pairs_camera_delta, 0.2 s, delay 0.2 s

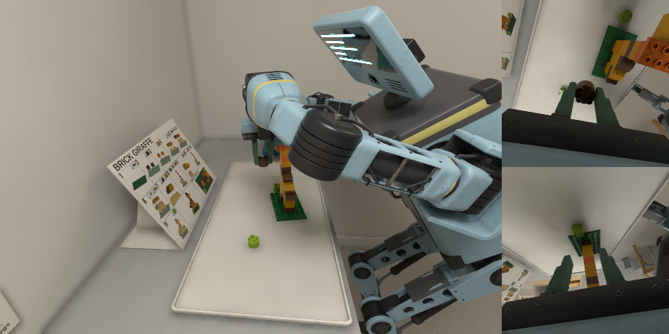R 106 -48 1014, 10 97 -24, 99 -8 8, 44. L 36 -22 775, 5 89 45, 99 -11 10, 30. Base. Camera 531, -5 -90 -44

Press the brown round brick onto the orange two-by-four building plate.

R: position x=+0 y=+15 z=+26 rotation rx=-5.4 ry=+0.3 rz=-0.4 | L: position x=+65 y=-80 z=+46 rotation rx=+0.1 ry=+3.1 rz=+1.1 grip=-10 | base forward=+0 left=+0 turn_left=+0.0
